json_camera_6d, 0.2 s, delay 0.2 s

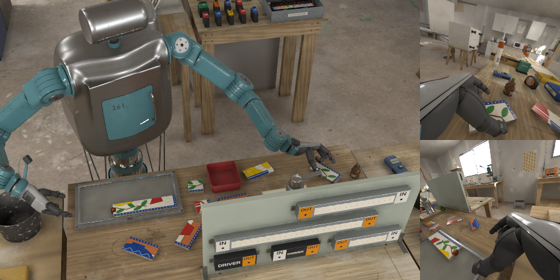R -475 214 1668, 69 26 67, 43 60 -67, 50, tips 15 2 124, 15 91 126, 6 43 74. L 435 100 1911, 60 80 -5, -69 48 -54, 50, tips 15 -3 124, 15 -91 126, 6 -43 74. Base. Camera 1381, -1 -75 -67
{"right": {"position": [-0.475, 0.214, 1.668], "rotation": [0.578, -0.756, -0.308, 0.430, 0.602, -0.672], "gripper": 0.050, "thumb": [0.015, 0.002, 0.124], "index": [0.015, 0.091, 0.126], "middle": [0.006, 0.043, 0.074]}, "left": {"position": [0.435, 0.100, 1.911], "rotation": [0.409, -0.356, -0.840, -0.691, 0.481, -0.540], "gripper": 0.050, "thumb": [0.015, -0.003, 0.124], "index": [0.015, -0.091, 0.126], "middle": [0.006, -0.043, 0.074]}, "base": [0.000, 0.000, 0.000]}

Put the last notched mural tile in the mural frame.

{"right": {"position": [-0.475, 0.214, 1.668], "rotation": [0.578, -0.756, -0.308, 0.430, 0.602, -0.672], "gripper": 0.051, "thumb": [0.015, 0.001, 0.124], "index": [0.015, 0.092, 0.125], "middle": [0.006, 0.043, 0.074]}, "left": {"position": [0.434, 0.116, 1.924], "rotation": [0.410, -0.350, -0.842, -0.685, 0.492, -0.537], "gripper": 0.031, "thumb": [0.015, -0.016, 0.124], "index": [0.015, -0.078, 0.126], "middle": [0.006, -0.043, 0.074]}, "base": [0.000, 0.000, 0.000]}
